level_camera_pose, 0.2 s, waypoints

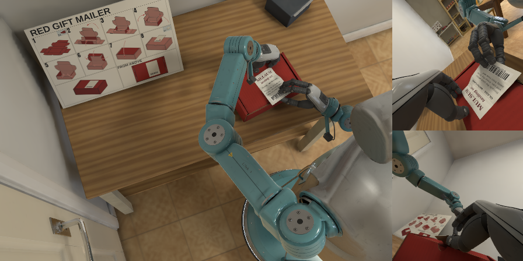R 285 1257 497, -93 31 20, -21 -89 40, 22, tips 16 25 124, 21 62 125, 4 62 125. L 230 1274 598, 0 100 1, -89 0 -46, 32, tips 15 -24 125, 21 -71 125, 4 -71 125. Base. Camera 2139, 1 96 29, 100 -1 0
R571814374407531520479411540022t500500500i500500500m500500500 L557819400500600501411500454032t500500500i500500500m500500500 B500500500

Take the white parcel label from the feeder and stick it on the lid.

R572814373407531519479411540022t502500500 L557820399500600500411500454035t499501501m500498501
